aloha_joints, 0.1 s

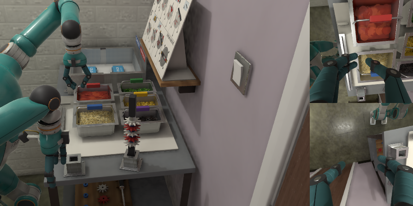R joints 114 108 -62 128 -64 97 140, 364 -328 989, 0 0 -100, 0 100 0, 77, tips 0 -47 146, 12 46 147, -12 46 147. L joints 151 79 -93 131 -58 87 81, 354 163 1007, 3 4 -100, 100 1 4, 18, tips 0 18 145, 12 -16 146, -12 -17 146. Torso joints 374. Base. Camera 571 -1018 1631, 7 86 -51, 100 -5 5
[2.642, 1.378, -1.616, 2.287, -1.015, 1.512, 1.405, 0.14, 0.000, 0.018, 0.145, 0.012, -0.016, 0.146, -0.012, -0.017, 0.146, 1.982, 1.887, -1.090, 2.236, -1.112, 1.700, 2.449, 0.61, 0.000, -0.047, 0.146, 0.012, 0.046, 0.147, -0.012, 0.046, 0.147, 0.374, 0.000, 0.000, 0.000]

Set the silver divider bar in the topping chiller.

[2.654, 1.212, -1.572, 2.289, -0.990, 1.437, 1.549, 0.14, 0.000, 0.019, 0.146, 0.012, -0.017, 0.146, -0.012, -0.017, 0.147, 1.982, 1.888, -1.090, 2.236, -1.111, 1.699, 2.448, 0.61, 0.000, -0.048, 0.146, 0.012, 0.046, 0.147, -0.012, 0.046, 0.147, 0.374, 0.000, 0.000, 0.000]
